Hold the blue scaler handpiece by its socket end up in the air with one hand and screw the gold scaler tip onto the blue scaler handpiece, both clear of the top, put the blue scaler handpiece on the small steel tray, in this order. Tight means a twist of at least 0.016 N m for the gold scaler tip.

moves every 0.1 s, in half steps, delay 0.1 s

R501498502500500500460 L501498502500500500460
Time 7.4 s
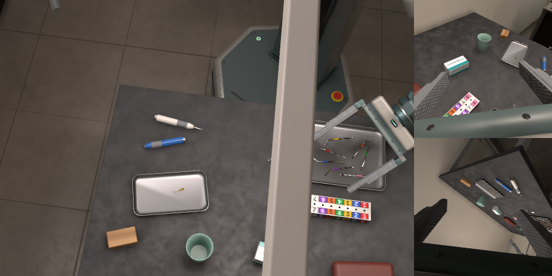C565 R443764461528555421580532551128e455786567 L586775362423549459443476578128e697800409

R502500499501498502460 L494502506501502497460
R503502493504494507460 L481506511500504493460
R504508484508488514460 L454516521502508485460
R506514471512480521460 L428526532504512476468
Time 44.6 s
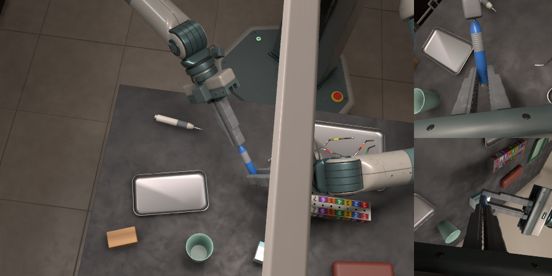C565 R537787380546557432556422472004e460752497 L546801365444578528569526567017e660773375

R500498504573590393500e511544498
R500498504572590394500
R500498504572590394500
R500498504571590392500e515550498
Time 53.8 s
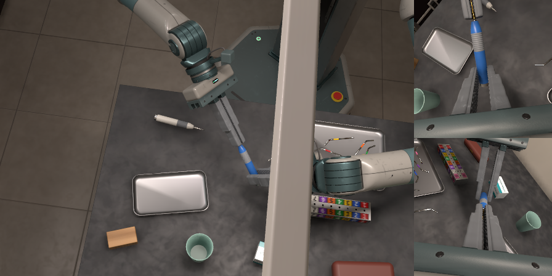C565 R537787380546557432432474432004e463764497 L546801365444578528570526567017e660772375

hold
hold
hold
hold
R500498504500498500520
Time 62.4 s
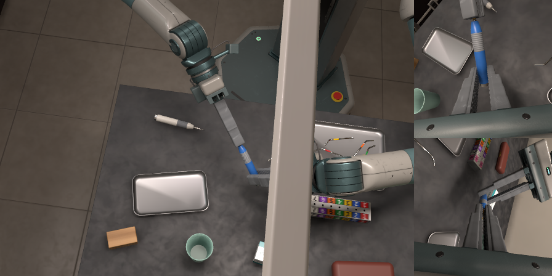C565 R537787380546557432499424435004e461758497 L546801365444578528570526567017e660772375

R500498504572588391500e517548497
R499498503563576406500
R500498504544552437500
R500498504
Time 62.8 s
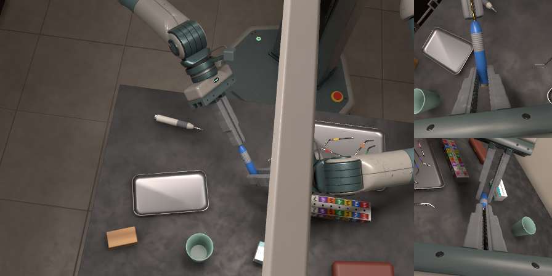C565 R537787380546557432437468430004e463766497 L546801365444578528570526567017e660772375

hold
hold
hold
R502498503500500500500
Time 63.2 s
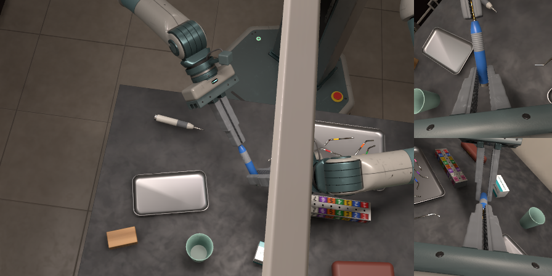C565 R537787380546557432429479433004e464767497 L546801365444578528570526567017e660772375

hold
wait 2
R500498504500500500520
hold
hold
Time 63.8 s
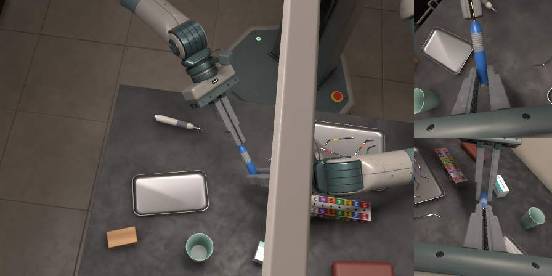C565 R537787380546557432428479434021e464767497 L546801364444578528569526567017e660772375

hold
R499498503490488515500
R499498503470462544500
R501496502451438574500
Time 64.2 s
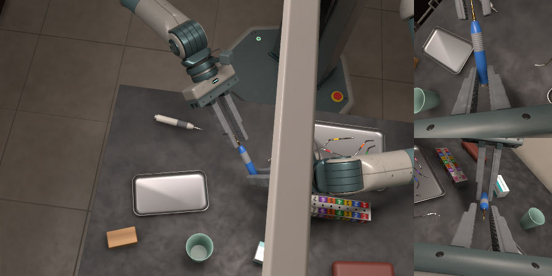C565 R537787380546557432431475432024e464767497 L546801364444578528569526567017e660772375

R499498503437420594500e486454499
R499496503431414602500
R499498503428410606500
R500498504428410606500
